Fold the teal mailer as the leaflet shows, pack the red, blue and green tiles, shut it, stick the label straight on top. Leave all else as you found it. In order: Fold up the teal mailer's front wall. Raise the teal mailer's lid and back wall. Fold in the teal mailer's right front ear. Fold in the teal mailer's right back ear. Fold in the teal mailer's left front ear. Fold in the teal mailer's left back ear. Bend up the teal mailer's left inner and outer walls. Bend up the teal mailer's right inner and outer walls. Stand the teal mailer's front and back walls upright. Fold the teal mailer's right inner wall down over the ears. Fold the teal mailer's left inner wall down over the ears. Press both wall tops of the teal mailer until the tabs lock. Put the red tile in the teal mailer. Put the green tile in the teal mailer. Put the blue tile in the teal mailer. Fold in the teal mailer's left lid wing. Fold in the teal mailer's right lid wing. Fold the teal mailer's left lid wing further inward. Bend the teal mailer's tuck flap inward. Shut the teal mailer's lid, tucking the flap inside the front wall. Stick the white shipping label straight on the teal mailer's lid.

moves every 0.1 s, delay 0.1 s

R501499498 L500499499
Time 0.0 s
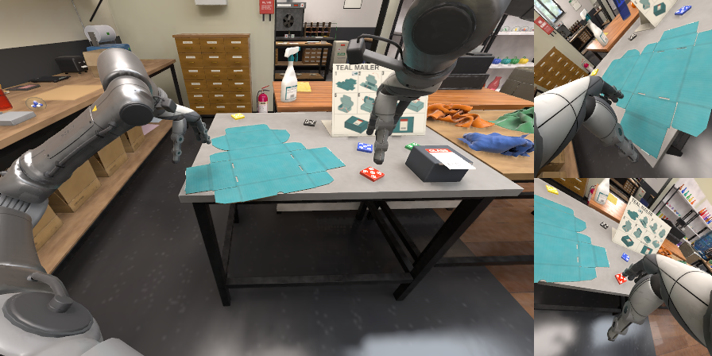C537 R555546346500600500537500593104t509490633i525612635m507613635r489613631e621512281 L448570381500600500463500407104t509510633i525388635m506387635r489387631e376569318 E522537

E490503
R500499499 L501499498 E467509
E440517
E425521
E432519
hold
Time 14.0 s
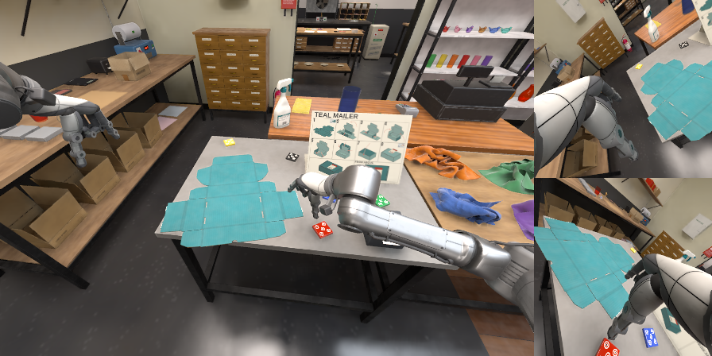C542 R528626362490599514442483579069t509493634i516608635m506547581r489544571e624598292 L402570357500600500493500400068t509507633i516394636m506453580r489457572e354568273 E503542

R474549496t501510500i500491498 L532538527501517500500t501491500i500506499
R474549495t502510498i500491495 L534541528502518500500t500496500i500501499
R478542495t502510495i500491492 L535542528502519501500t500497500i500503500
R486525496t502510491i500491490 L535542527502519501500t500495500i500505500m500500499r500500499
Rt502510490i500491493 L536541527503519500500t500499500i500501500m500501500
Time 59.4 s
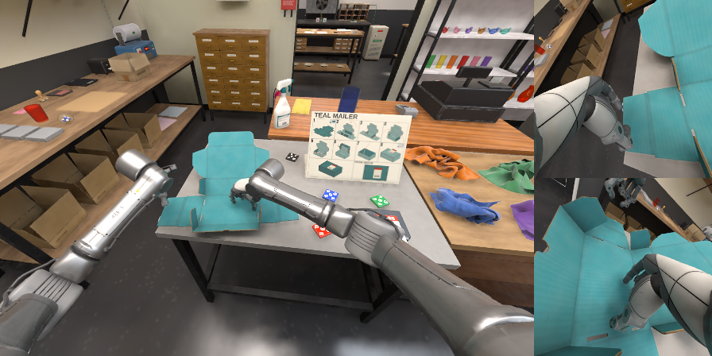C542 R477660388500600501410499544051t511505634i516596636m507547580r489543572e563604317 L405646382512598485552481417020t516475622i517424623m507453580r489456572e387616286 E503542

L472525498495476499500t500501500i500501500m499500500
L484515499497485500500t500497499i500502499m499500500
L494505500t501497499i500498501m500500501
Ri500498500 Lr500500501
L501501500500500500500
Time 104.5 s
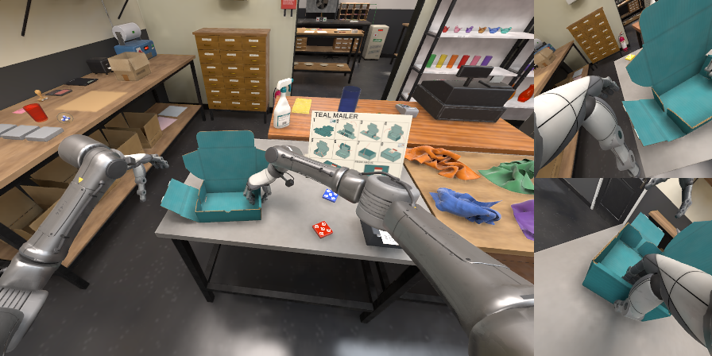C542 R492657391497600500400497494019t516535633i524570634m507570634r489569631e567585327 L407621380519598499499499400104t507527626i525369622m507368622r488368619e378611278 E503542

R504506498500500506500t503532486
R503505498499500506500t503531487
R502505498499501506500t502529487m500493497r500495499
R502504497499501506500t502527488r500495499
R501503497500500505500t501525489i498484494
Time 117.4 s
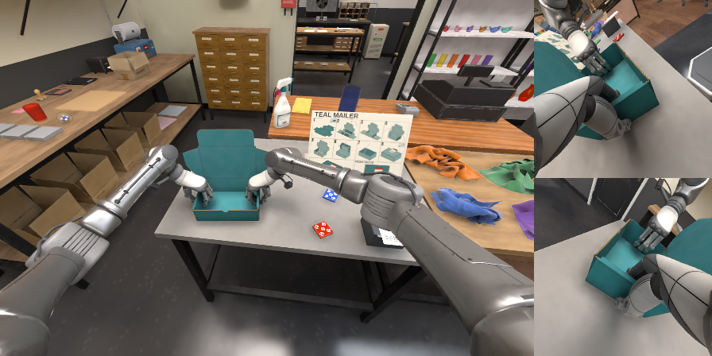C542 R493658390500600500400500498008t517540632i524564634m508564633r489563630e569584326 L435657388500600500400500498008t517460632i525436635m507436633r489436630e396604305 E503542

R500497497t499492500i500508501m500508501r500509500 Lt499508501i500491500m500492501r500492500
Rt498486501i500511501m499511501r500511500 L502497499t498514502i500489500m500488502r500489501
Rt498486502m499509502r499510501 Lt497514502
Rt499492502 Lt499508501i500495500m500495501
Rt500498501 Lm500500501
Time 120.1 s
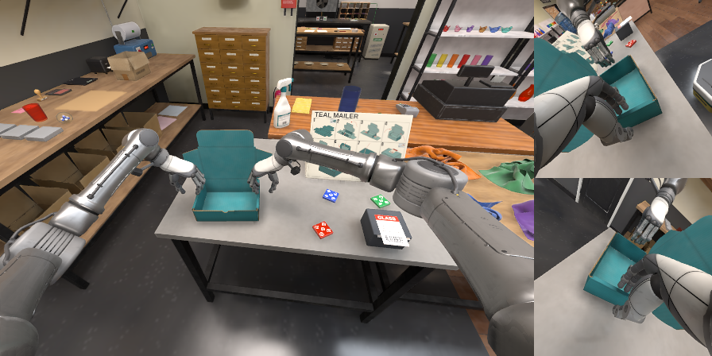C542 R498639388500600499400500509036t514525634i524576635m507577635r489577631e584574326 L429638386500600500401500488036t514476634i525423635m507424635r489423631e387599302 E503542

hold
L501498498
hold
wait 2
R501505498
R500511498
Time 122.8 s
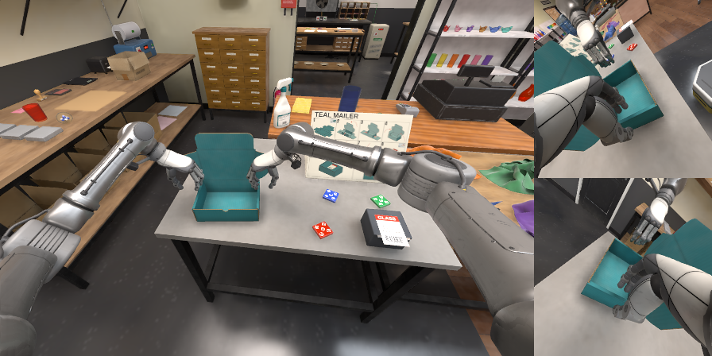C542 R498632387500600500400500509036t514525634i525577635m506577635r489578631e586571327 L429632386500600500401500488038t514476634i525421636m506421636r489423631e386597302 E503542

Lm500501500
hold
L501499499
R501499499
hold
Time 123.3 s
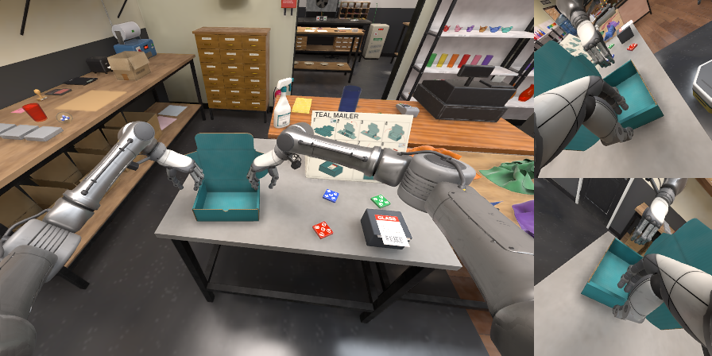C542 R498633387500600500400500509036t514525634i525577635m506577635r489578631e586571327 L429632386500600500401500488036t514476634i525423635m506423635r489423631e386596302 E503542

hold
hold
L501499499
Lt500501501i500498501
Lt499508502i500490502m500494501r500497500
Lt497520502i500479502m500483502r500488502
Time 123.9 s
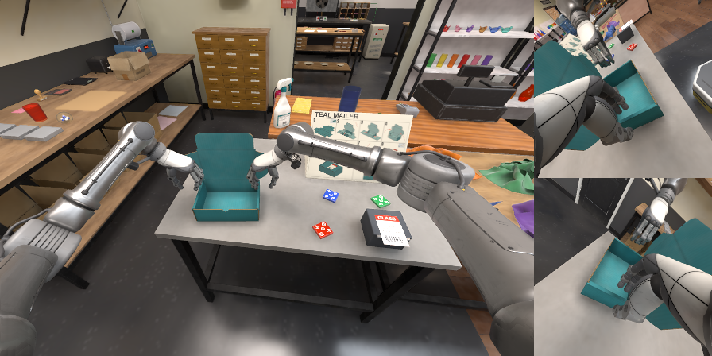C542 R498633388500600500400500509036t514525634i525577635m506577635r489578631e585571327 L429632386500600500401500488038t514476634i525422636m506423635r489423631e386596303 E503542

Lt495529500i500470500m500476502r500478501
Lt496526497m500473499r500475500
Li500486498m500480498r500480499
Li500494499r500485498
Lr500491499
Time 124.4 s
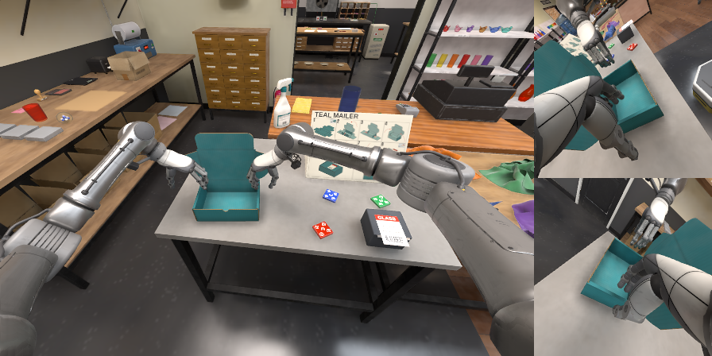C542 R498633388500600500400500509036t514525634i525577635m506577635r489578631e585571327 L429632386500600500401500488100t509508633i525390636m506392636r489396632e386596303 E503542

Lt500501500
R511497499500503500500t499496500i500504500m500504500r500504500 L510497497500499500500t501493501i500504501m500503500r500504500
R527493500500507500500t499492500i500508500m500508500r500508500 L528493493500498500500t501492501i500507500m500507500r500509500
R545490501501511500500t498489500i500511500m500511500r500510500 L547490489500497500500i500509500m500510500r500511500
R557489502501514501500t498489500i500511500m500511500r500511500 L559488486500496500500t501495500m500504500r500504500
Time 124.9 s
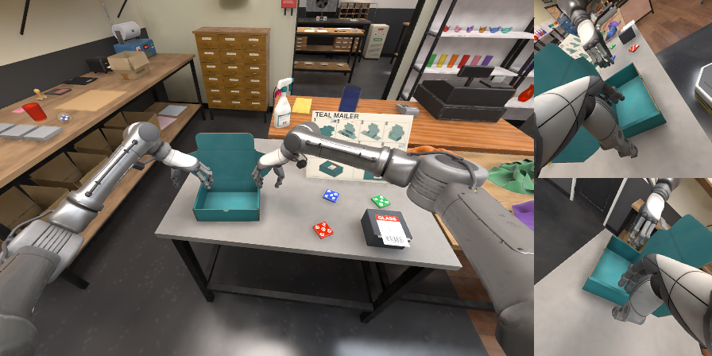C542 R505631388500600500401500515046t514520634i525582635m506582635r489583631e591570326 L437631385500600500401500486093t510503634i525396637m506393636r489394631e388597302 E503542

R564491502500516501500t498489500i500511500m500511500r500511500e546494480 L564491484500496500500i500500499m500504500r500503500
R564494503500517501500t498489500i500511500m500511500r500511500e543492479 L565494484501496499500t500499500m500501500
R563498503500517500500t498490500i500510500m500510500r500509500 L564497484501496499500t500492501i500503500m500504500
R563500503500517500500r500506500 L564499485500495499500t500499500i500501500m500501500
R563502503500516500500 L564502485500495499500t500496500i500502500
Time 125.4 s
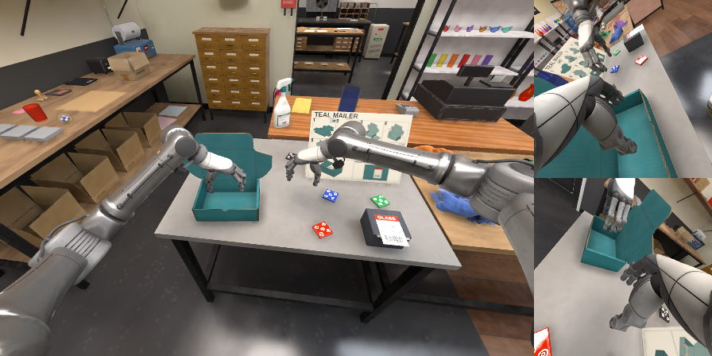C542 R537628391499600501410499543080t511503634i525599635m506599635r489599631e614567315 L469628378500600501402500479081t511497634i525400636m506399636r489398631e397604305 E503542

R563504503500516500500 L565504484500495499500t500503500i500499500m500500499
R563506503500517500500e525497478 L565506484501496499500t500502500m500501500
R562508502500517500500 L564508485501496499500
R561510503501516500500 L563510485501496499500
R561513503501516500500 L562513485500496499500
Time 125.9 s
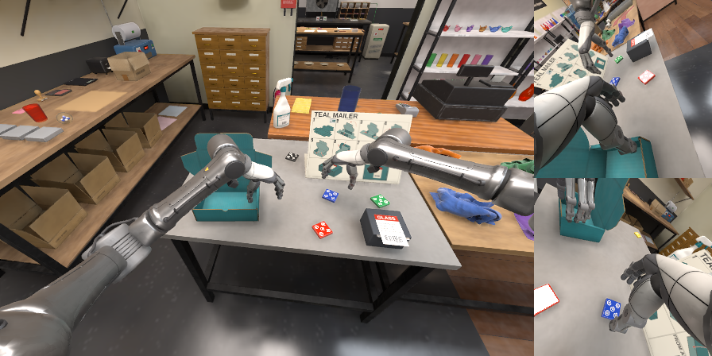C542 R569631393499600501427498568084t510501634i525601635m506601635r489601631e630565302 L502631371501600500405501470083t511498634i525399636m506400635r489398631e415611310 E503542

R561515503500516500500 L561515484500496499500
R559517502500516500500 L561517485501495499500
R558519502500516500500e507505489 L560519485501495499500e543506500
R557521503501516499500e505506492 L560522485501496499500e532492509
R553522503501514499500 L554523487501496499500e524483515
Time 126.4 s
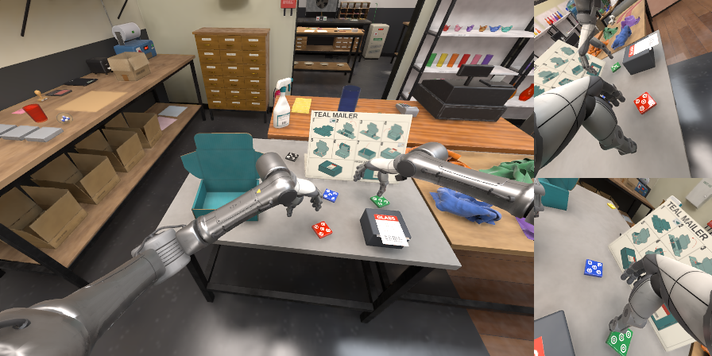C542 R601641395498600502450498586084t510501634i525601635m506601635r489601631e637567292 L535640364502600500407502463083t511498634i525399636m506400635r489399631e438616311 E503542

R545521502501512499500 L545522490501497499500e526489509
R530515500500509500500 L531516493501498499500e524499500
R513506499 L514508495e514502498
hold
hold
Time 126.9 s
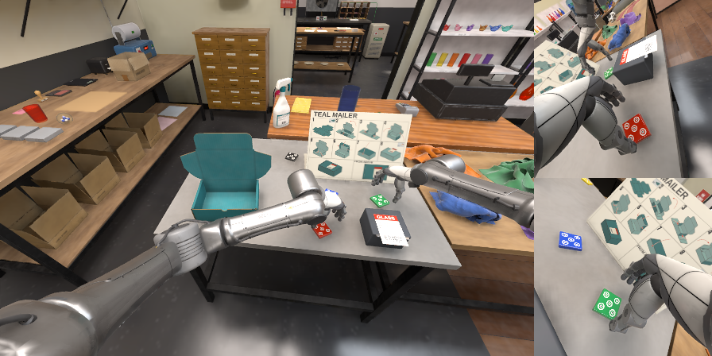C542 R618649396498600502464497593084t510501634i525601635m506601635r489601631e638570289 L553648360502600501409502459083t511498634i525399636m506400635r489399631e449613314 E503542

R497498499
L499499500
hold
R497498499 L498499500
hold
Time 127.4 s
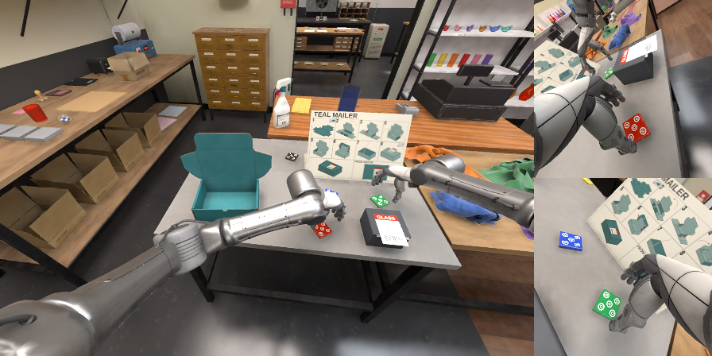C542 R618649396498600502464497593084t510501634i525601635m506601635r489601631e638571289 L552648360502600501409503459083t511498634i525399636m506400635r489399631e449613314 E503542

hold
hold
hold
L499513499500499500500i500501500m500502500r500501500
L499527500t501496500i500505500m500505500r500505500
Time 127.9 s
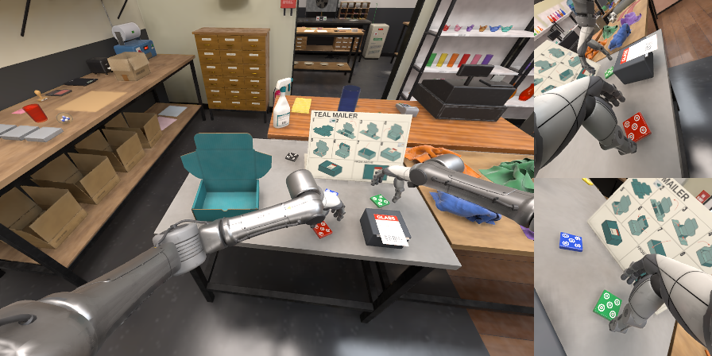C542 R617648397499600502464497593084t510501634i525601635m506601635r489601631e638571289 L552648360502600502409503459083t511498634i525399636m506400635r489399631e449613314 E503542

L498531499500499500500t501493500i500508500m500508500r500508500
L499524499t502490500i500510500m500510500r500510500
L499513499t502490500i500510500m500511500r500511500
Lt502490500i500511500m500511500r500511500
L499503499t502489500i500511500m500511500r500511500
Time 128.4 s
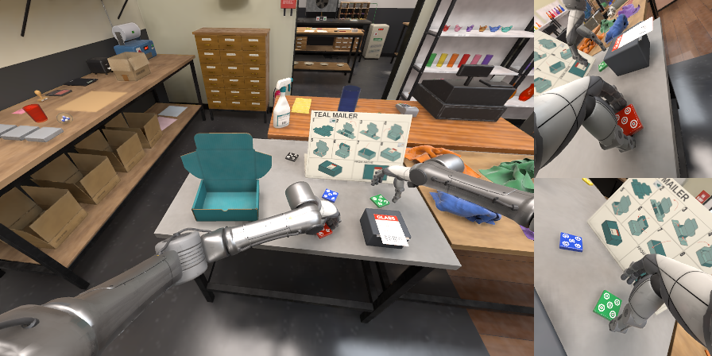C542 R617648397499600502464497593084t510501634i525601635m506601635r489601631e638571289 L552660361502600501409502458063t512492634i525412636m506413636r489412631e450617311 E503542

Lt502489500i500506500m500505500r500505500
Lt502488500i500505500m500505500r500505500
Lt500495500m500502499r500506500
Lt501485499i499508499m500504499
Lt502475497i499512497m500507498r500503499
Lt502471496i499513497r500504499
Lt502470495i499514497m500508498
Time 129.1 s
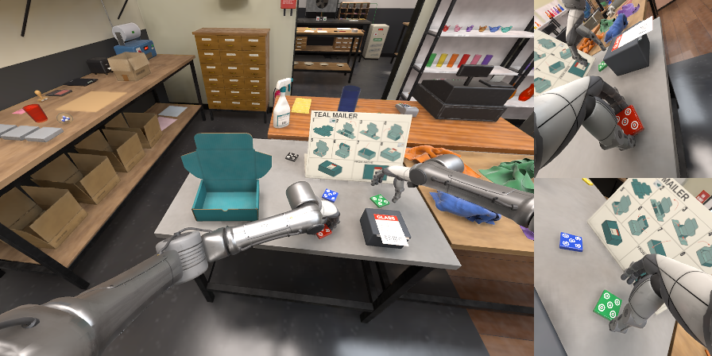C542 R617648397499600502464497593084t510501634i525601635m506601635r489601631e638571290 L552660361501600501409502458051t512490634i525422635m506422635r489422631e450616311 E503542

L499501499t502470495m500508498r500503499
L499493499t502470495
L497483499t502470495
L489476502501497499500t502471496m500509498
L478474504500493499500t502471496
L463473509500488499500t502471495
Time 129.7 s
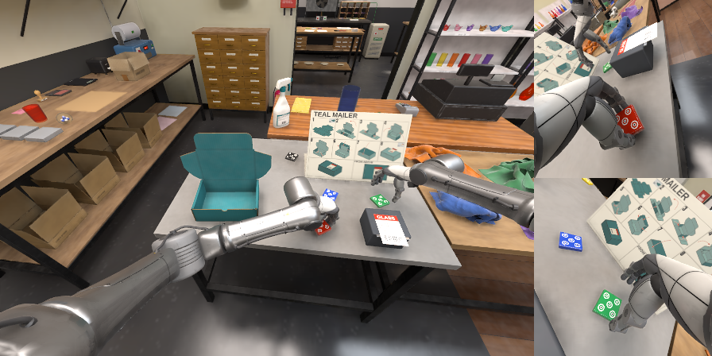C542 R617648397498600502464497593084t510501634i525601635m506601635r489601631e638570289 L549653361502600502411502455051t512488634i525422636m507422635r489421631e448616311 E503542

L451472513500485500500t502471495
L444473515500483500500t502471495
L443475515500482500500t502471495
L441478515500481500500t502471495
L440480516500481501500t502471495
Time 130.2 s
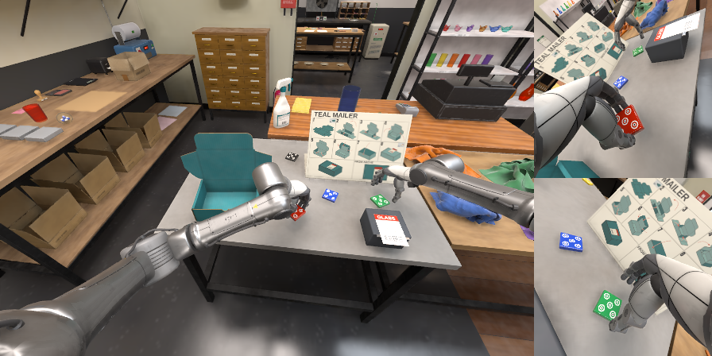C542 R618648397499600502464497593084t510501634i525601635m506601635r489601631e638570289 L524640368503600503427504432050t512488634i525422636m507422636r489421631e432617309 E503542

L439483516499481501500t502471495
L439485516499481501500t502471495
L438488516500480501500t502471495
L438490517500480501500t502471495e472496492
L437494517500480500500t502471495e473495491
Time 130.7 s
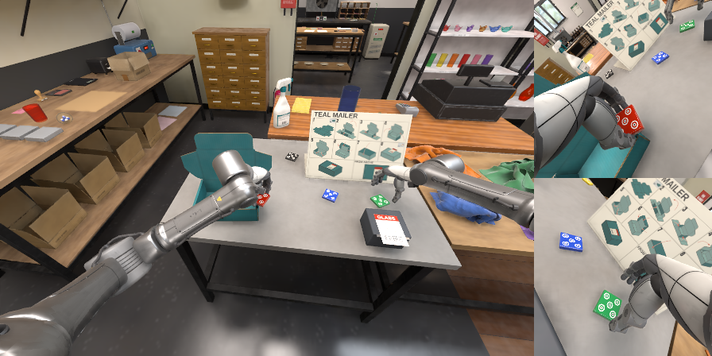C542 R618648397498600502464497593084t510501634i525601635m506601635r489601631e639571289 L492633377502600503455503411050t512488634i525422636m507421636r489421631e416617305 E503542

L437496517500480500500t502471495
L437500516500480501500t502471495
L439503516500481501500t502471495
L444506515500482501500t501471495
L452509513500485501500t501471495
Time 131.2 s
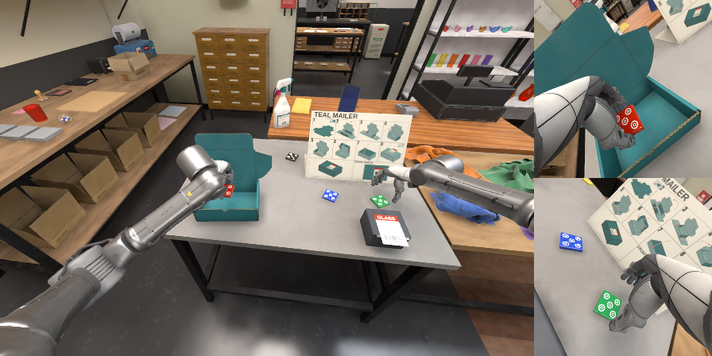C542 R618649397499600502464497593084t510501634i525601635m506601635r489601631e639571289 L461633386501600503488503401050t512488634i525422636m507421636r489421631e403616298 E503542

L467514508500490501500t501471495
L482519504500494500500t501471495
L493529501t501471495
L498537499t501471495
L499539498t501471495e504511490
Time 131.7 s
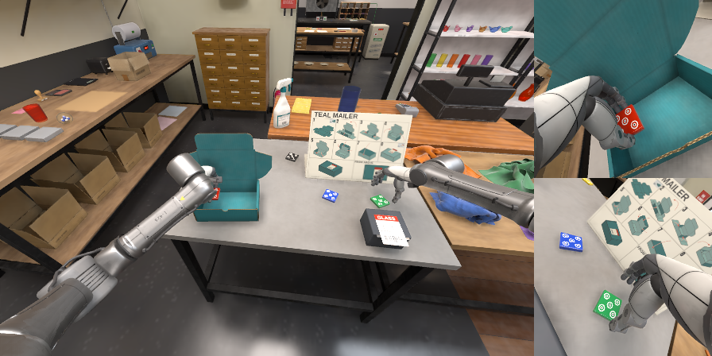C542 R618649397499600502464497593084t510501634i525601635m506601635r489601631e639571289 L449644389500600502502502400050t512488634i525422636m507421636r489421631e399619293 E503542

L499536498t501471495e503509491
L499529499501500500500t501471495
L500520499t501471495
L500510499t501471495
Lt501471495
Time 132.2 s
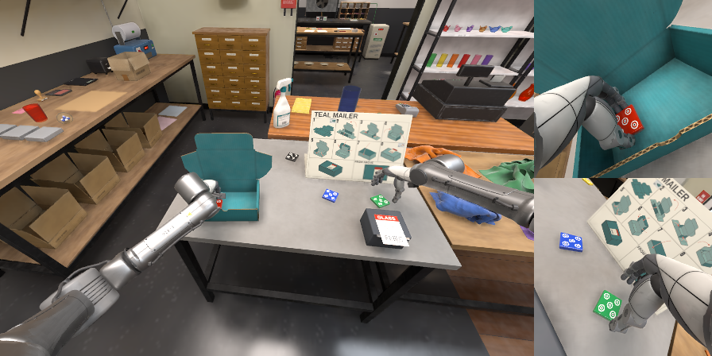C542 R618648397499600502464497593084t510501634i525601635m506601635r489601631e639571289 L449659389500600503502503400051t512488634i525422636m507422636r489421631e401623288 E503542

Lt501471495
Lt501471495
R498501499t500501500i500497500m500498500r500498500 Lt501471495
R498513498t501505500i500494500m500495500r500495500 Lt501471495
R497526497t501508500i500491500m500492500r500491500 Lt501471495
R498529497t502510500i500490500m500490500r500489500 Lt501471495
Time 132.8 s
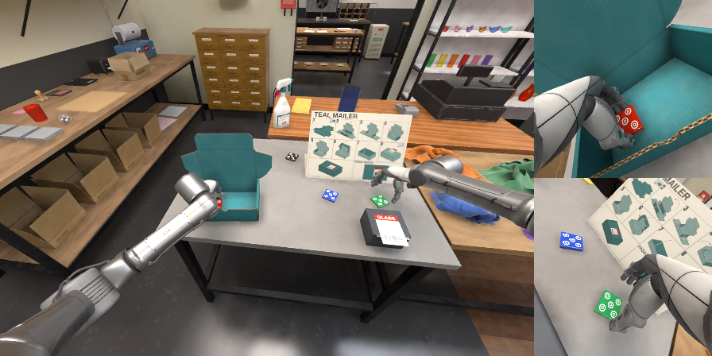C542 R618651397499600502464497593080t511502634i525598635m506599635r489599631e638572290 L449659389500600503502502400050t512488634i525422636m507421636r489421631e401623289 E503542

R498524499t502511500i500489500m500489500r500489500 Lt501471495
R499513499t502510500i500489500m500489500r500489500 Lt501471495
Rt502510500i500489500m500489500r500489500 Lt501471495
Rt502511500i500495500m500495500r500495500 Lt501471495
R498503499501500500500t500499500i499500500m500499500r501500500 Lt501471495
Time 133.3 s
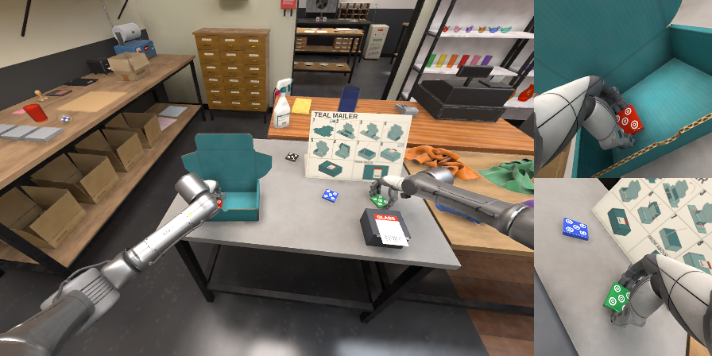C542 R618660396499600502464498593054t512513634i525582635m506583636r489582631e636578291 L449659390500600503502503400050t512488634i525422636m507421636r489421631e402624289 E503542

R499503499t501510499i499496499m500498499r500499500 Lt501471495
Rt501521497i499490498m500495498r500498500 Lt501471495
Rt502529495i499486497m500493498r500497499 Lt501471495
Rt502528496i499488498r500496499 Lt501471495
Rt502529495i499486497m500492498 Lt501471495
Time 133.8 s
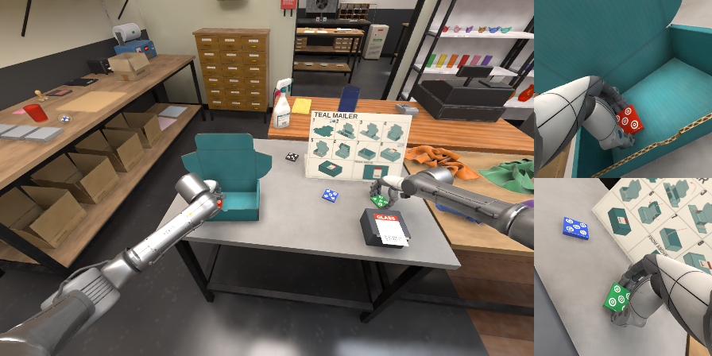C542 R618660397499600502464498593051t512513634i525580635m506580635r489581631e636578291 L449659390500600503502503400050t512488634i525422636m507421636r489421631e402624289 E503542

Rt502529495r500497500 Lt501471495
R498501499t502529495i499486498 Lt500478497i499511498m499507498r500502500
R498492499t502529495m500493499 Lt500493499i500504499m500502499r500501500
R496483499t502529495r500496499 L499500499t500501500i500499500m500499500r500499500
R488477499501501500500t502528495m500492498 L499499498
R475477498t502528495i499485497 L498497498i500499500m500499500r500499500
R458477497500503500500t502528495 L498491498t500501500i500499500m500499500r500499500
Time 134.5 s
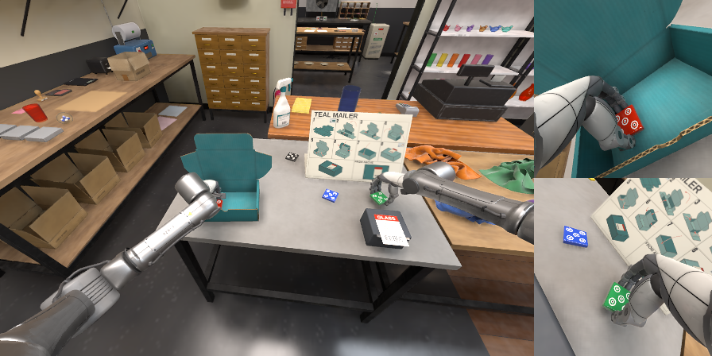C542 R615655396499600502464498593051t513514634i525580636m507581636r489581631e637575289 L449659389500600502502502400054t512490634i525420636m506420636r489420631e401623288 E503542

R444476497500504500500t502528495r500497500 L499481499t500502500i500497500m500497500r500497500
R437477496500504500500t502528495 L499464499t499505500i500492500m500492500r500491500
R436479496500504500500t502528495e488508513 L499450499t499506500i500488500m500488500r500487500
R436481497500504501500t502528495r500496499e484509517 L496449497500502500500t499507500i500487500m500487500r500486500
R435482497500504501500t502528495e479511521 L490458494501504500500t499508500i500488500m500488500r500488500
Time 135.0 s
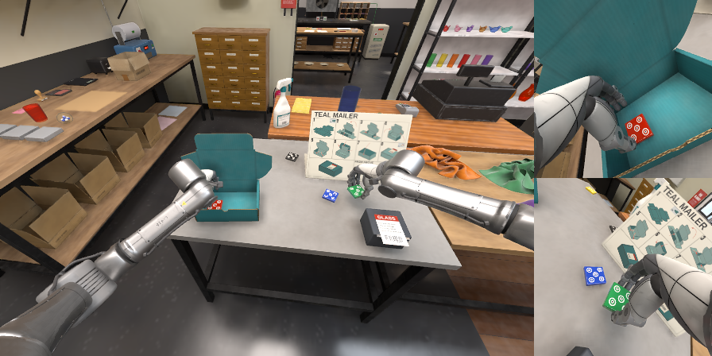C542 R585643395500600502471498596051t513514634i525580636m507581635r489581632e635576291 L448643389500600503502503400070t511496634i525410636m507410636r489409632e400620292 E503542

R434483497500504500500t502528495e475513523 L477466487502508500500t499505500i500492500m500492500r500492500
R434485496500504500500t502528495e471513525 L464471481503512499500t500502500
R434487496500504500500t502528495e467513527 L452476474504516498500t500499500
R434487497501504500500t502528495e463512528 L445480470504518498500t500498500
R434489496500504500500t502528495e459511528 L441485468505520498500t500498500
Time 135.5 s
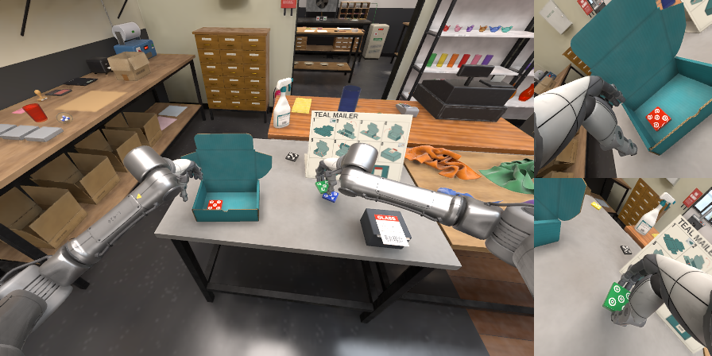C542 R555636393499600502478498597051t513514634i525580636m507581635r489581631e623582302 L435628382502600508485508401085t510501634i525400636m507400636r489399632e383612285 E503542

R434490497500504500500t502528495e455510528 L441487469505520498500t500498500
R435493497500504500500t502528495e451509527 L447488472505518498500
R435495497500504500500t502528495e448508525 L457488477504515499500
R435495497500504500500t502528495e445506523 L475492486502508499500
R436497496501504500500t502528495e443505520
